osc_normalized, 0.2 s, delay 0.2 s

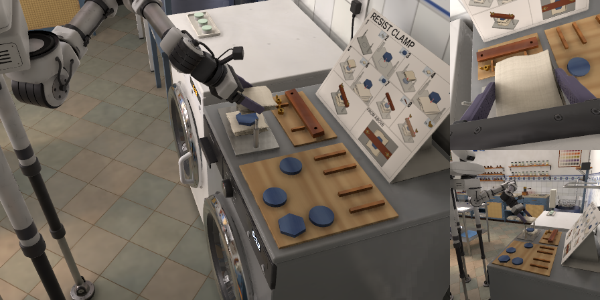R 742 -109 146, 74 -5 -67, -8 -100 -1, 95. Base. Camera 352 -1051 848, 24 72 -65, 94 -33 -2

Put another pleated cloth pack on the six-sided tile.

[-0.042, 0.077, -0.078, 0.000, 0.000, 0.000, -0.49, 0.000, 0.000, 0.000]
